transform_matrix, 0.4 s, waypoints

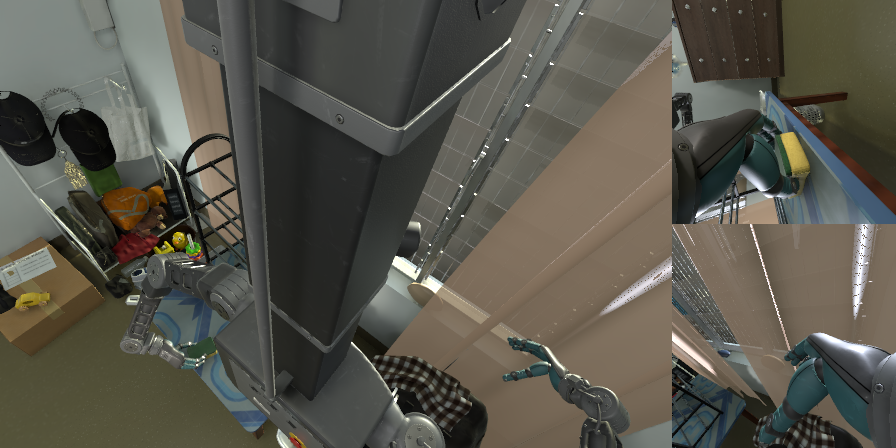R 404 -369 894, -21 71 -68, 98 17 -13, 96, tips 15 -12 123, 21 106 124, 4 106 125, -13 107 122. L -39 459 404, 79 -22 -57, 28 96 2, 51, tips 15 -16 124, 21 -81 125, 4 -83 125, -12 -80 122. Base. Camera -206 -127 1794, 56 32 -77, 61 -79 11
right matrix: -0.023 0.978 -0.207 0.404 0.687 0.166 0.708 -0.369 0.726 -0.126 -0.676 0.894; gripper: 0.096; thumb: 0.015 -0.012 0.123; index: 0.021 0.106 0.124; middle: 0.004 0.106 0.125; ring: -0.013 0.107 0.122
left matrix: -0.542 0.279 0.792 -0.039 0.178 0.960 -0.216 0.459 -0.821 0.024 -0.571 0.404; gripper: 0.051; thumb: 0.015 -0.016 0.124; index: 0.021 -0.081 0.125; middle: 0.004 -0.083 0.125; ring: -0.012 -0.080 0.122
base: 0.000 0.000 0.000

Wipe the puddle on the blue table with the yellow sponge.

right matrix: -0.023 0.978 -0.206 0.404 0.687 0.165 0.708 -0.369 0.726 -0.126 -0.676 0.894; middle: 0.004 0.106 0.126
left matrix: -0.549 0.245 0.799 -0.024 0.159 0.969 -0.188 0.444 -0.820 0.023 -0.571 0.430; gripper: 0.024; thumb: 0.016 -0.029 0.123; index: 0.021 -0.070 0.124; middle: 0.004 -0.074 0.124; ring: -0.012 -0.074 0.122
